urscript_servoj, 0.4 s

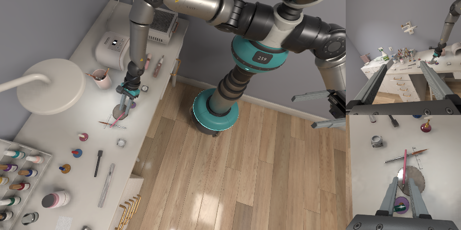R joints -41 123 -23 100 -25 -12 -18, 387 -513 33, 56 -18 -81, -32 -95 -1, 24. L joints 25 47 9 137 -78 59 -26, 348 82 395, 42 -90 -7, -87 -39 -29, 80. Torso joints 168. Camera 625 -229 785, -36 -6 -93, -30 95 5
servoj([-0.7133, 2.1381, -0.4017, 1.7443, -0.4431, -0.2166, -0.3194]) # right
rq_move(177) # right
servoj([0.4400, 0.8251, 0.1502, 2.3841, -1.3664, 1.0231, -0.4594]) # left
rq_move(0) # left
set_torso([0.168])

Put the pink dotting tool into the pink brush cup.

servoj([-0.7991, 2.1161, -0.3227, 1.6897, -0.4457, -0.2082, -0.3264]) # right
